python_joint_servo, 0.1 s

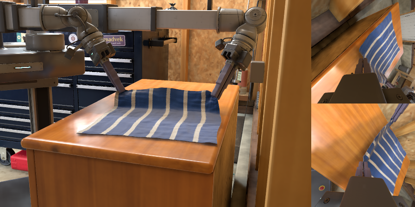R joints -59 16 47 -14 -58 -25, 395 309 788, 45 34 -83, 89 -11 44, 2. L joints 44 136 164 29 -110 -26, 571 521 788, 7 -56 -82, 20 -80 57, 2. Torso joints 495. Camera 1293 -58 989, -85 46 -24, 47 88 1
right.servo_j([-1.029, 0.016, 0.047, -0.244, -1.018, -0.443])
right.gripper.move(0.002)
left.servo_j([0.764, 0.136, 0.164, 0.503, -1.920, -0.449])
left.gripper.move(0.002)
torso.move(0.495)

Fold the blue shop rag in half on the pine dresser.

right.servo_j([-1.031, 0.014, 0.045, -0.262, -1.003, -0.421])
right.gripper.move(0.000)
left.servo_j([0.765, 0.138, 0.166, 0.522, -1.944, -0.429])
left.gripper.move(0.005)
